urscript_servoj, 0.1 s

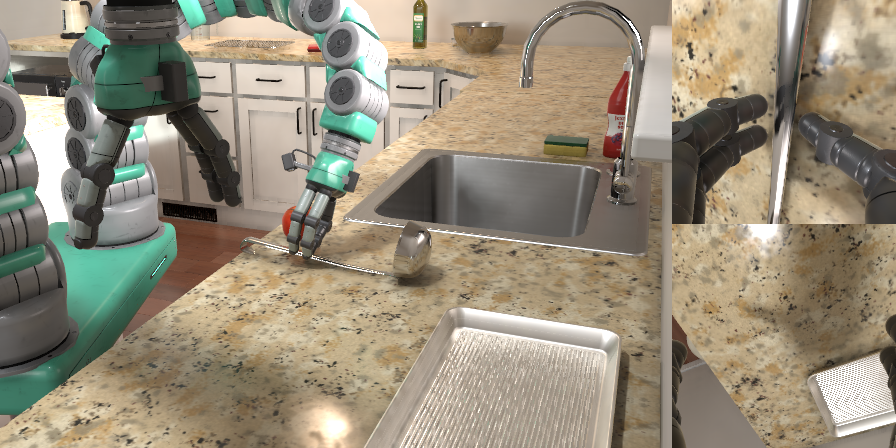R joints 32 1 5 22 -10 31 -85, 368 -472 1147, 0 0 -100, 61 79 0, 126, tips 0 -75 146, 12 74 147, -12 74 147. L joints -39 6 29 23 -30 24 -73, 445 -29 934, -32 -34 -89, 22 89 -41, 20, tips 0 18 145, 12 -19 147, -12 -19 147. Camera 573 -1098 1360, -7 94 -34, 100 7 -2
servoj([0.5649, 0.0091, 0.0860, 0.3773, -0.1697, 0.5347, -1.4842]) # right
rq_move(0) # right
set_thumb([0.000, -0.075, 0.146]) # right
set_index([0.012, 0.074, 0.147]) # right
set_middle([-0.012, 0.074, 0.147]) # right
servoj([-0.6814, 0.1019, 0.5033, 0.4083, -0.5211, 0.4267, -1.2809]) # left
rq_move(214) # left
set_thumb([0.000, 0.018, 0.145]) # left
set_index([0.012, -0.019, 0.147]) # left
set_middle([-0.012, -0.019, 0.147]) # left

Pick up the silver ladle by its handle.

servoj([-0.6798, 0.1031, 0.5047, 0.4095, -0.5226, 0.4244, -1.2830]) # left
rq_move(230) # left
set_thumb([0.000, 0.014, 0.146]) # left
set_index([0.012, -0.014, 0.147]) # left
set_middle([-0.012, -0.014, 0.147]) # left
